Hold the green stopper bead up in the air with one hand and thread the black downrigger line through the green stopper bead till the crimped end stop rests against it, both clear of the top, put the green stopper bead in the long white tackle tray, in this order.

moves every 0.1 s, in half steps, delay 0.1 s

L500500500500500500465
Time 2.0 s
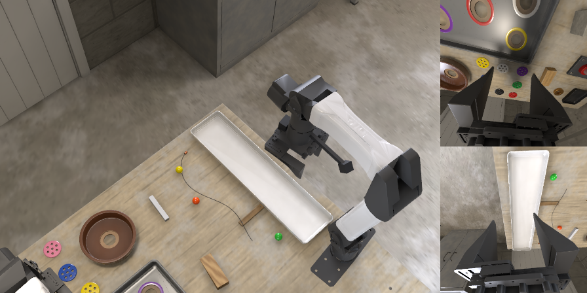C560 R553782399500600499433499426075 L418791305502600499434500425075

L516502509502504500500
L539504522504510502500
L564504535508516502500
L586500546510520502500
L598498549512522505500
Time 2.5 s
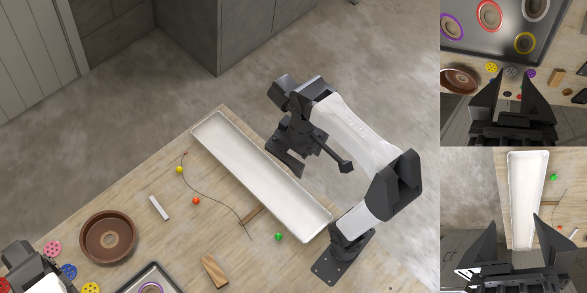C560 R553782399500600499433499426075 L429793311501600502426502432040

L608500549512522505500
L610504547512522503500
L606506547512522503500
L604506547512522503500
L606506549512522503500
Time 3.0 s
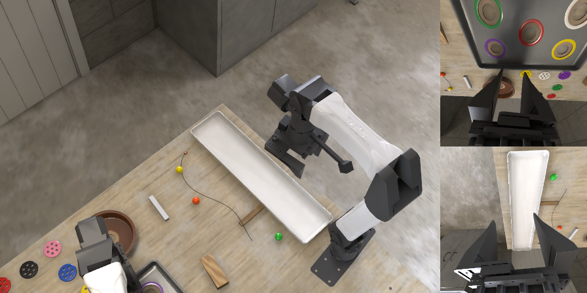C560 R553782399500600499433499426075 L451794322500599511415505447040

L606504549512522503500
L604504549512524505500
L602504549510524504500
L602508549510522504500
L601510555510522504500
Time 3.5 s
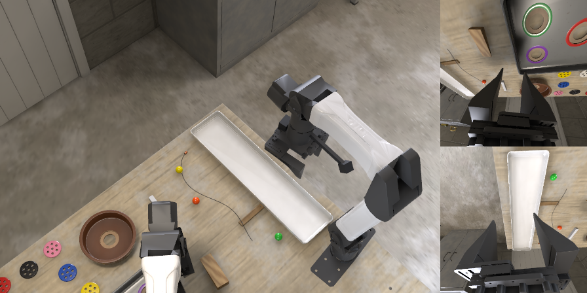C560 R553782399500600499433499426075 L477795334501598520406507466040

L601508557510524504500
L601506557512524505500
L603504555512522505500
L603506555512522505500
L603510559512524505500
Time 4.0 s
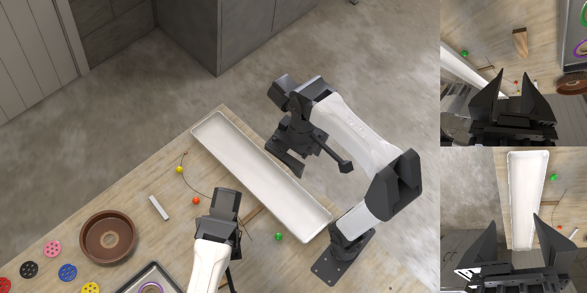C560 R553782399500600499433499426075 L504797348503596529401506488040

L601518557510524504500
L599522557510524504500
L598532553510522504500
L594542549510520502500
L584548542508518502500
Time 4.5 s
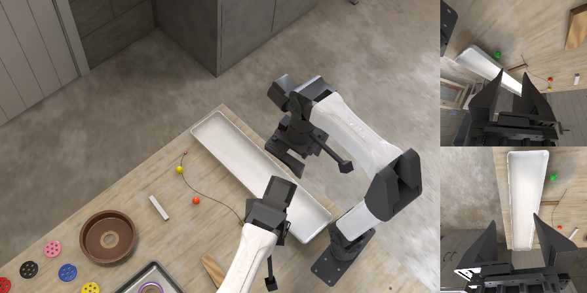C560 R553782399500600499433499426075 L528802360507593537400504507040

L570548538506516504500
L547536526506512504500
L523520515
hold
hold
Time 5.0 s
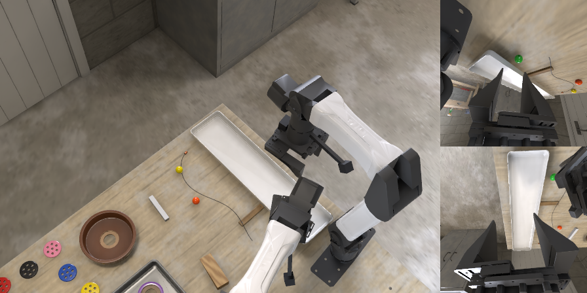C560 R553782399500600499433499426075 L538808365508592539401503514040

L502512504500500502494
L498526502500496504500
L496542500500492506500
L494556496500490506500
L496558496498490506500
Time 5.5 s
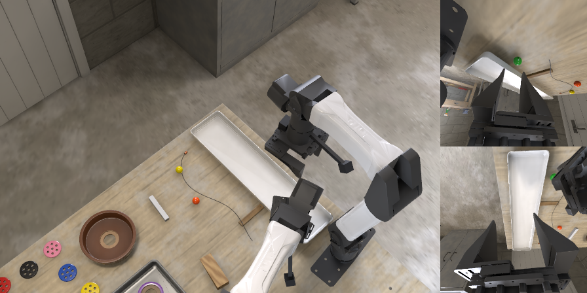C560 R553782399500600499433499426075 L537812365506591540401501511034

L498554500
L502542508
L502530506
L502522500
hold
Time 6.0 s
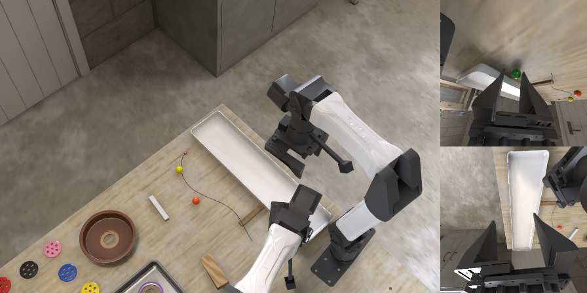C560 R553782399500600499433499426075 L537819366503592540400500508034

hold
L490504505500498502500
L481498511500498500500
L487508513500500500500
L493518518
L499518516
hold
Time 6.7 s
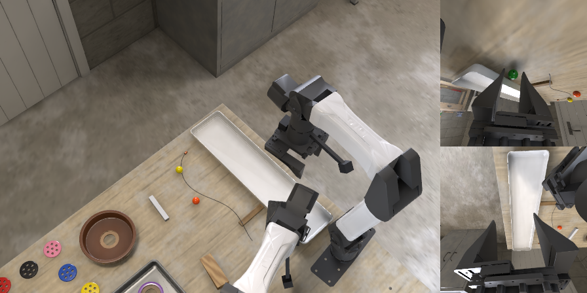C560 R553782399500600499433499426075 L535821368503592540400500507034

hold
hold
L498510510502500500496
L495512512502500500479
L496512510
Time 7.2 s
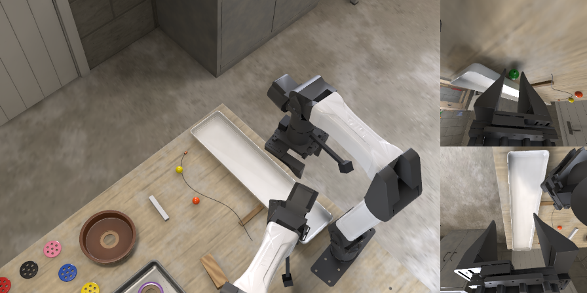C560 R553782399500600499433499426075 L535821369503591541400500507019

hold
hold
L496512504498500502492
hold
hold
L496512502
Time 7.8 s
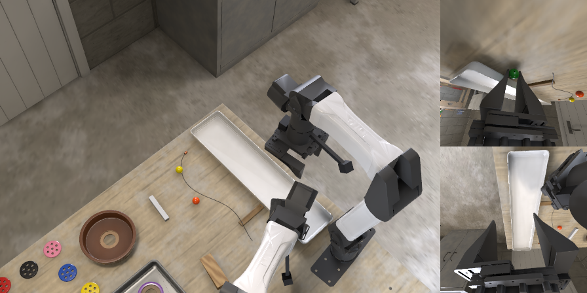C560 R553782399500600499433499426075 L535821370503591541400500507019

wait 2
L484488495
L473462489500500500500
L463434484500498494500
L459416484503496486500
L463420488507494476500
L465438488510492466500
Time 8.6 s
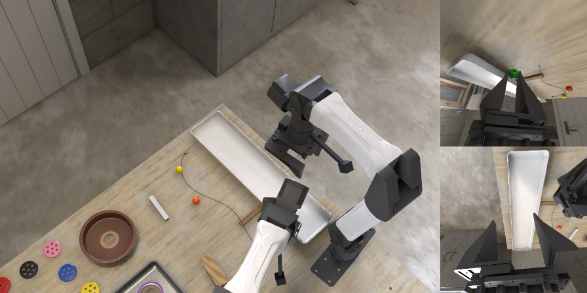C560 R553782399500600499433499426075 L528811367507591541400505505019

L469456488508492462500
L471466489508492460500
L471466489508490460500
R496504498500500500460 L471464487508490460500
R480518491496504498460 L472460491510490460500
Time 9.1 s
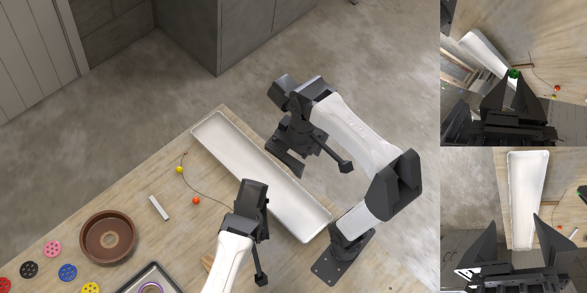C560 R553782399500600499433499426075 L520803364531583547407536499019

R461538482492506494460 L474460491510490458500
R437560473487508489500 L472460491508488458500
R423572468485512487500 L473462489508488460500
R418576466485514487500 L471462489510490460500
R418574464485514487500 L471462489510490460500
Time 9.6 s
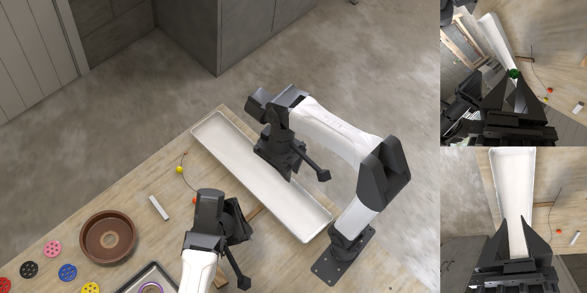C560 R542792395506600492429498430029 L515796363550568554422562494019

R420568462481514485500 L469462488508490458500
R422558462477516483500 L469462486508490458500
R420544466477520483500 L467462486508490460500
R420534466477520481500 L469462488510490460500
R431526469479518483500 L469462488510490460500
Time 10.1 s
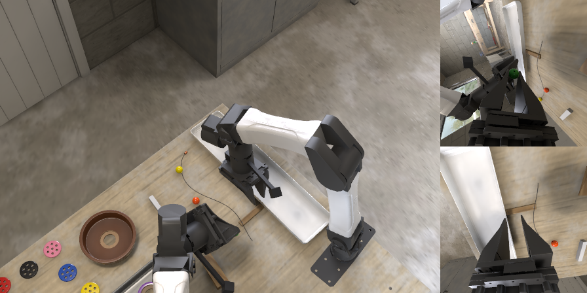C560 R522807386517595473419498442029 L506788360564543563451587492019

R447522475481514485500 L471466487508492462500
R469514484487510489500 L481474489505496476500
L492484492
hold
R496502496
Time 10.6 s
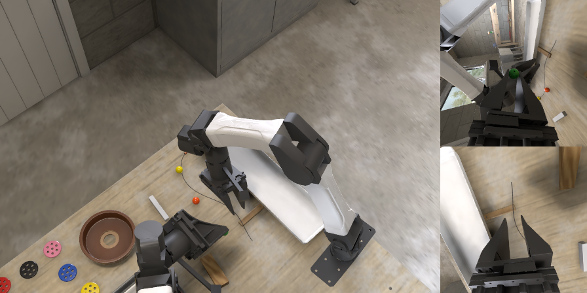C560 R513811382522590462414500449029 L501784359568527568469595493019

R498506494498502498486
R503522486496514498500
R507542478492526496500
R509548480494522496500
R502542492
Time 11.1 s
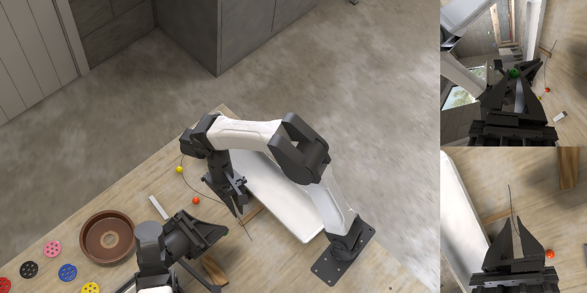C560 R514815380521588458410500456015 L501784359568527568469595493019

R500536500
R504532498
R506540498
R506546498
R508548498
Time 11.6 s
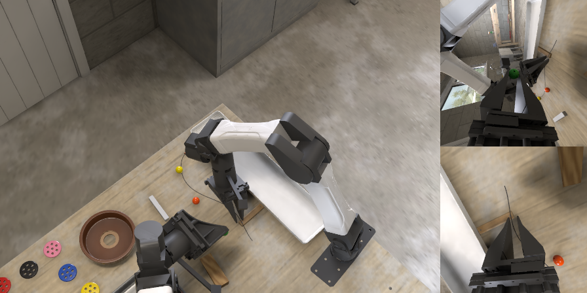C560 R514819379517588456408499461015 L501784359568527568469595493019

hold
hold
R508546498502496494486
hold
hold
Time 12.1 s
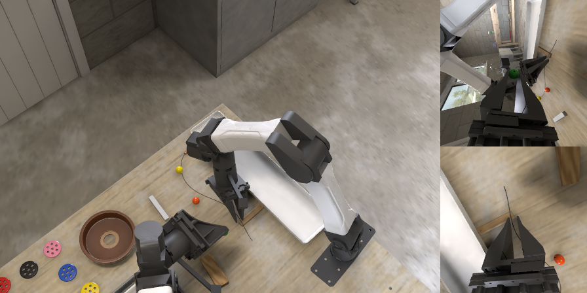C560 R515819380518588455408500462000 L501784359568527568469595493019

R498546494
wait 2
R498536494
R500516496
R500496496
R498476498
R496454498
R492440504504498504500
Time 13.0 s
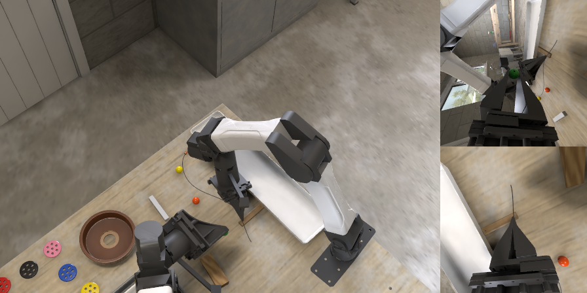C560 R515816379521586454408501461000 L501784359568527568469595493019

R494446506
R496466504
R500484502502498502500
R500492502
hold
